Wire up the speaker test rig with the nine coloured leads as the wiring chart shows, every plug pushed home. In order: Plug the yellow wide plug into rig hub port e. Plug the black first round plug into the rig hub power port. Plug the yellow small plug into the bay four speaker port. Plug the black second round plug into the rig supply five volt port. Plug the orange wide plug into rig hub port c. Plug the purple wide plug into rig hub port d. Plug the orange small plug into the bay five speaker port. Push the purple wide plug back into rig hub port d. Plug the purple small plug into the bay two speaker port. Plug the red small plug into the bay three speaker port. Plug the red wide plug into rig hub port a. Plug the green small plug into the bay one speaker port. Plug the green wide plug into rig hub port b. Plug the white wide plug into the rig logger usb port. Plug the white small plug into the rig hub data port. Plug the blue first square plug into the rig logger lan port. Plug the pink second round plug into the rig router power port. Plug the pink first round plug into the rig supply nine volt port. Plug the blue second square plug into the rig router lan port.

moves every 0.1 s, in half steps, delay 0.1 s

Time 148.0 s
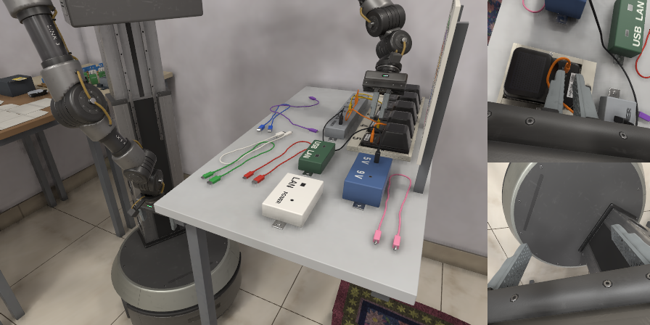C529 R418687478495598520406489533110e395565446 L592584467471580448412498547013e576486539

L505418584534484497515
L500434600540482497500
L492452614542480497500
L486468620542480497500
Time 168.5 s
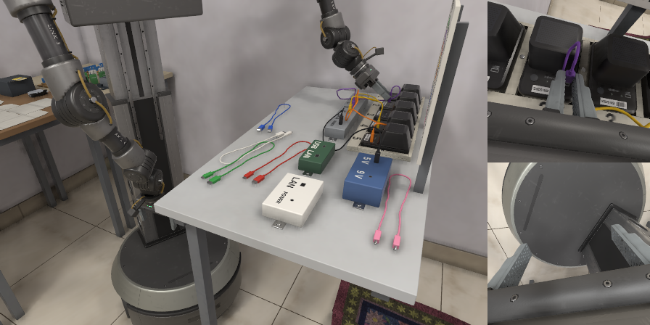C529 R418687478495598520406489533110e395564447 L628597529567563462450500413012e566494573

L500510500
L498510500
L500510500
L500512500
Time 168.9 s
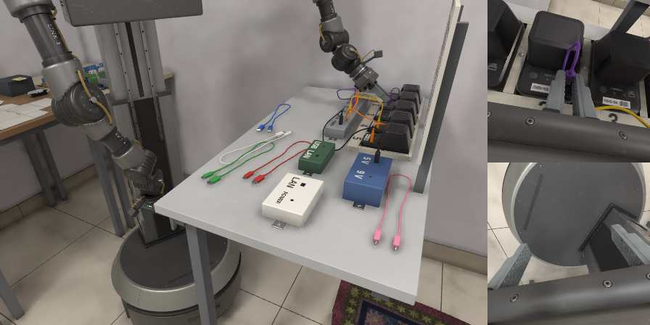C529 R418687478495598520406489533110e395564447 L628599529568562461450500413012e565496572

L500516500
L500518500
L500522500
L500524500
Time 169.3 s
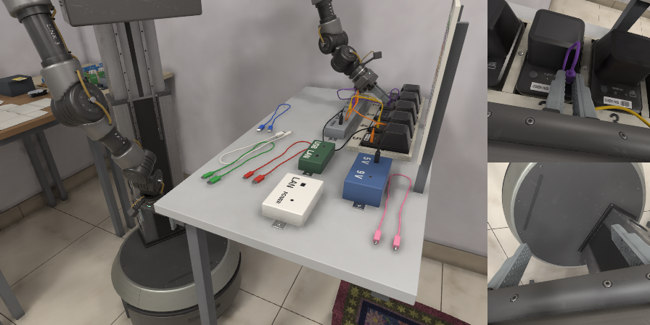C529 R417687478496598520406489533110e395564447 L628599529569561461451500413012e565498571

L500528500
L500526500
L502504500502500502500
hold
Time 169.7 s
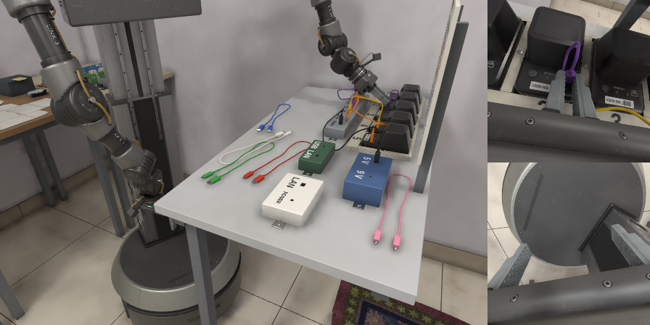C529 R417687478496598520406489533110e395564447 L628600529569560461451500413012e565499571

hold
hold
hold
hold
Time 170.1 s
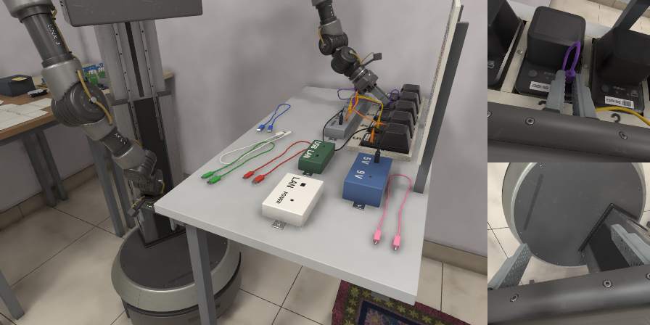C529 R418687478495598520406489533110e395564446 L628600529568562461450500413012e565498571

L500504500
L500502500502502502500
hold
hold
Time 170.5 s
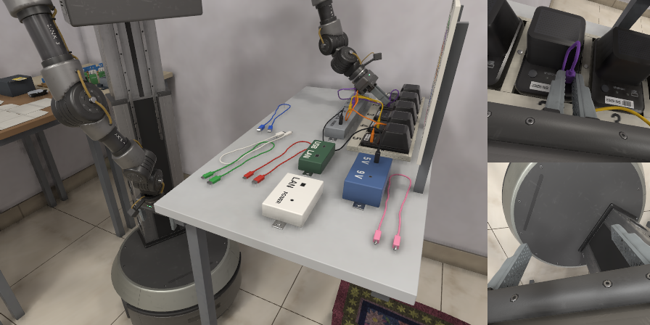C529 R418687478495598520406489533110e395564446 L628600529568562461450500413012e565498571

L500502500500500500500
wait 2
L500502500500500500510
hold
L500502500
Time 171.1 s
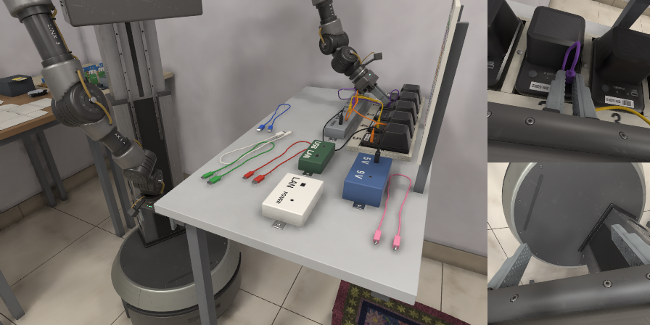C529 R418687478495598520406489533110e395564446 L628601529568562461450500414022e565498571

hold
L494484504
L484454509
L469422515
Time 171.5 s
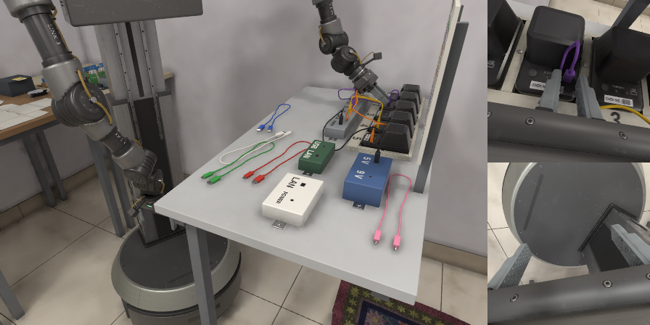C529 R418687478495598520406489533110e395564446 L627597530568562461450500413022e565494573

L457400516
L448388512500500502500
L440388502500498504500
L428402487498494510500
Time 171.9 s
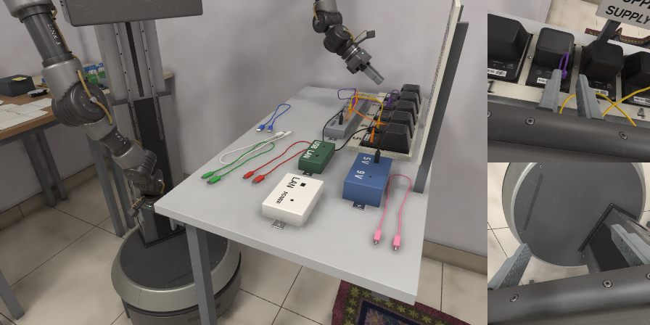C529 R418687478495598520406489533110e395564447 L619580532568563462450500413022e564479579

L413416471495488522500
L404438453493484532500
L396456438493480540500
L395476426493480542500
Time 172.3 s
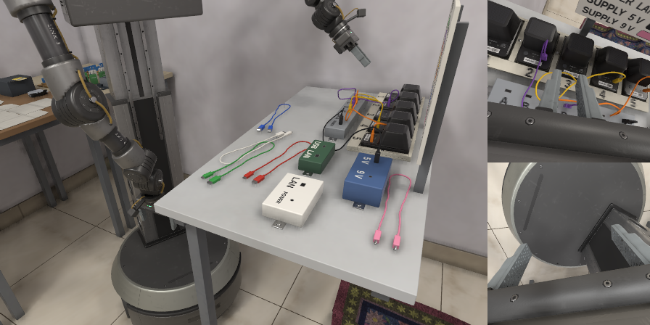C529 R418687478495598520406489533110e395564447 L599564524559573466461488409022e559459585

L395490420495480542500
L397502416495480540500
L401510414495480540500
L401514414495480540500
